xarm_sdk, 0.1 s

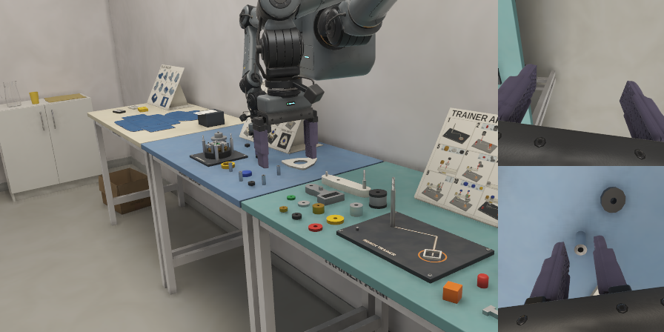R 121 -407 48, 0 0 -100, -73 -68 0, 30. L 349 600 322, 0 0 -100, 99 13 0, 94. Base. Camera 652 1496 601, -23 -93 -30, -96 26 -7
right.set_servo_cartesian([120.7, -406.7, 48.2, -179.8, 0.2, -47.3])
right.set_gripper_position(269)
left.set_servo_cartesian([349.2, 599.7, 322.2, -180.0, -0.1, 97.7])
left.set_gripper_position(850)
base.move(0.0, 0.0, 0.0)

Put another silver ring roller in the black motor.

right.set_servo_cartesian([121.0, -406.5, 40.2, -179.8, 0.0, -47.2])
left.set_servo_cartesian([349.3, 599.5, 322.0, -180.0, -0.1, 97.7])
base.move(0.1, 0.1, 0.0)
